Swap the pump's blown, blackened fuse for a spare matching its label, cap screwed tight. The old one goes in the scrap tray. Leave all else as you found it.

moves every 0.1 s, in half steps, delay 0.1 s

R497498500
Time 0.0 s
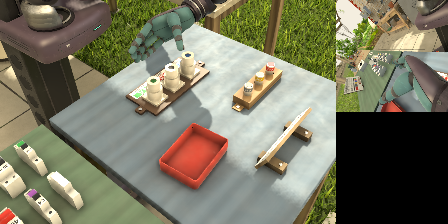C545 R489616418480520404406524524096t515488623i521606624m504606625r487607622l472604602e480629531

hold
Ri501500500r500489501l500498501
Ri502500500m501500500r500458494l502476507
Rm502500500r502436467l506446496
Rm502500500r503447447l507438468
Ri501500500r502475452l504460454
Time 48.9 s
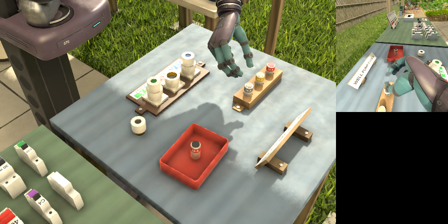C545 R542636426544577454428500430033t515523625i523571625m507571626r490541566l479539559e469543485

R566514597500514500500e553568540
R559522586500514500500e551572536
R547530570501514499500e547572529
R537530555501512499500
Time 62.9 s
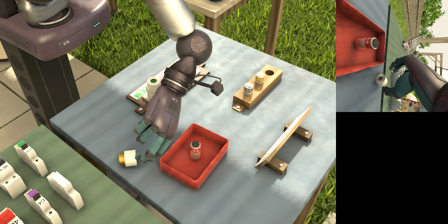C545 R480649376433574494509500400051t515514624i524580626m506580625r490541565l479539560e463548452

hold
R494504500500498500500
R489512501500496500500
R480524501500494500500
R473532500501492499500
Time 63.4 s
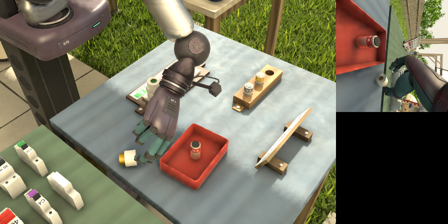C545 R479651376433574493510500401051t515514624i524580626m506580625r490541565l479539559e463548452

R472536499
R474532498t500505500i500494500m500495500
R479526500500498500500
R484518499t500505500m500495500
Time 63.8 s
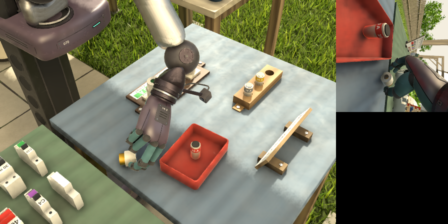C545 R474657376434574491514500401044t515517624i524576626m506577625r490541565l479539560e464549450

R490510499t500504500i500494500m500495500
R494504500t500504500i500494500m500495500
Rt500504500i500494500m500495500
Rt500504500i500493500m500495500
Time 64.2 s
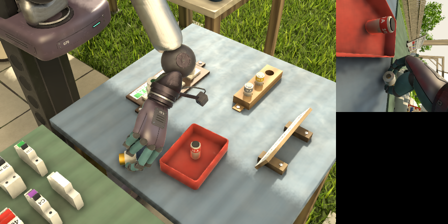C545 R473659376434574491514500401034t515521624i524570626m506571625r490541565l479539560e464550450

Rt500504500i500493500m500495500
Rt501500500i499498499m500495500
R499494501500500497500t501500500i499500499m500495500
R499488501500500492500t501507498i499494498m500498499
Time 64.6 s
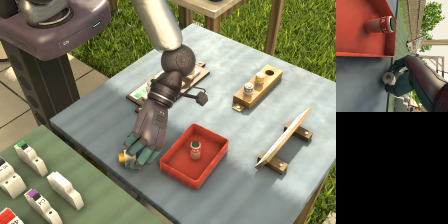C545 R473659376434574491514500401031t515521625i524567626m506567625r490541565l479539559e464550450

R496476504501500484500t501518496i499489498m500496498r500500498l500501498
R495466506502500477500t501527493i498485497m500491496r500500497l501500497
R493468507504500469500t502528492i498485496m500489496
R490474508507500463500i498484495m500489495r500500497l501501497
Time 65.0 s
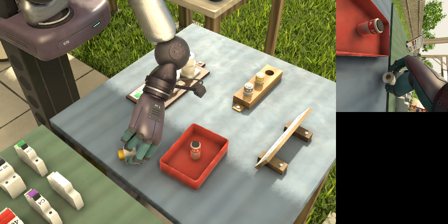C545 R473654377444582491514499401027t514523624i524566626m506566625r490541563l479539557e458543452

R490484508506500457500r500500497l501500497e450456511
R489490509506500454500e451460512
R491494510508500453500t504527492r500500497l500500498e454464512
R489494512508500453500
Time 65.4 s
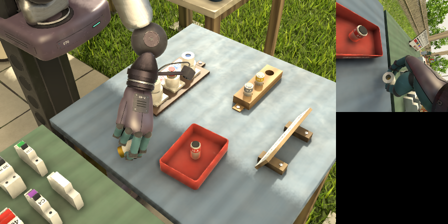C545 R473653378464593494514499401027t513523624i525565626m507566625r490541560l480539554e451537454

R489494512508500453500
R489496512508500453500t505527492m499489496r499501498l500501498
R489496509508500453500
R489498512508500453500
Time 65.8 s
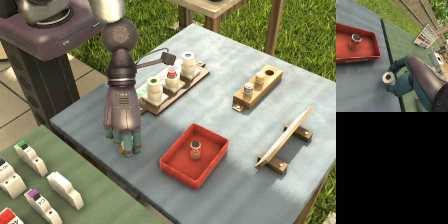C545 R473652380495600499514500401027t514523624i525565626m506566625r490541557l479540552e443531456

R488500513508500453500r500501499l500501499e559514548
R491500516509500454500e568524541
R492496512508500453500e549524517
R492496509505500453500e524518489
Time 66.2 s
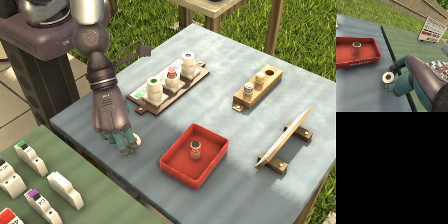C545 R472653382520598503514501401027t514523624i525565626m506566625r490542557l478541551e450533462

R490498508505500453500e500512467
R490498508505500453500e488512451
R489498509506500452500
R491500510508500453500
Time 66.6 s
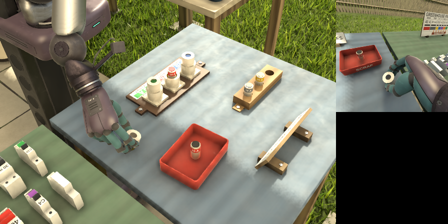C545 R472652384550586507514500401027t514523624i525565626m506566625r490542557l478541551e451536456

R491506510506500457500
R493512510507500463500t506527491i497484494r500501499
R495520509506500470500
R496526504503500479500
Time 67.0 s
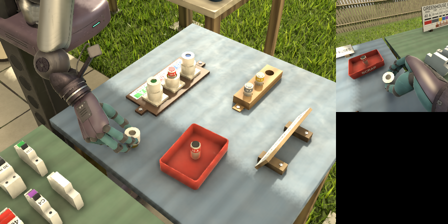C545 R472653386568572509514500401027t515524624i525565626m506566625r490543556l478541551e451542445

R496526504502500486500
R497520503501500490500t503520495i497487496m500492497
R497512503t501507499i499495499m500497499
R497504500498498496500t500499500i500501500m500501500
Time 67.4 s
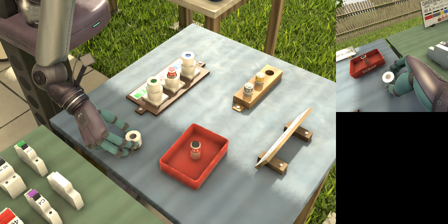C545 R472657386573567510514500401028t516523624i524566626m507566625r490543556l478541551e452547439

Rt500497500i501503500m500503500
Rt499496500i500505500m500505500
Rt499488499i500516499m500514500r500498504l500500503
Ri499513499m500512500r500499504l500499503
